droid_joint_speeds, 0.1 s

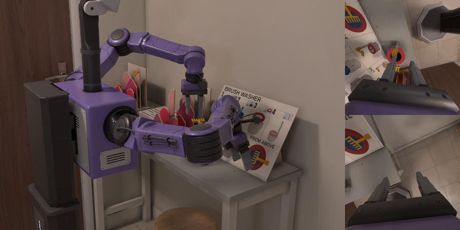R joints 156 80 29 131 56 92 32, 445 -324 942, 34 -7 -94, -19 -98 0, 72. L joints 130 10 69 88 96 100 -80, 458 -17 1037, 4 5 -100, -89 45 -1, 36. Torso joints 684. Base. Camera -538 -1400 1595, 52 79 -32, 84 -54 0

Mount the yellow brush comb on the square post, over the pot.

[-0.01, 0.00, -0.01, -0.01, 0.00, -0.01, -0.01, 0.23, 0.20, 0.34, 0.09, 0.51, 0.05, 0.05, 0.16, 0.62, 0.000, 0.000, 0.000, 0.00]
